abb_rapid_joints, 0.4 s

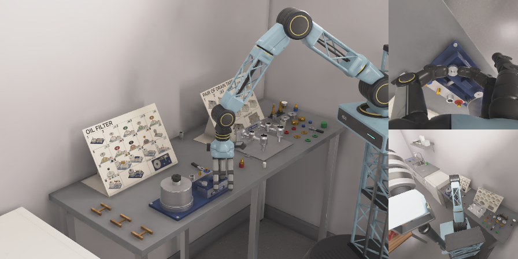R joints 9 49 5 98 -7 33 -74, 749 -58 63, 0 0 -100, 26 97 0, 17, tips 0 -22 157, 30 95 176, 0 18 159, -30 94 176. Torso joints 609. Base. Camera 1492 1868 1209, -28 -87 -41, -95 30 1
MoveAbsJ [8.8,49.2,5.4,98.2,-7.5,32.8,-74.1], vmax, fine, tool0;
g_MoveTo 17.1;
Set_thumb [0.0,-22.1,157.2];
Set_index [30.3,95.2,175.5];
Set_middle [0.0,18.3,159.3];
Set_ring [-30.3,94.2,176.2];
Set_torso [609.3];
Set_base [0.0,0.0,0.0];

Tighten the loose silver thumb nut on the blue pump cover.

MoveAbsJ [8.7,49.3,5.5,98.1,-7.5,32.9,-74.1], vmax, fine, tool0;
g_MoveTo 30.6;
Set_thumb [0.0,-29.9,157.8];
Set_index [30.3,105.3,170.5];
Set_middle [0.0,26.4,159.5];
Set_ring [-30.3,103.8,171.2];
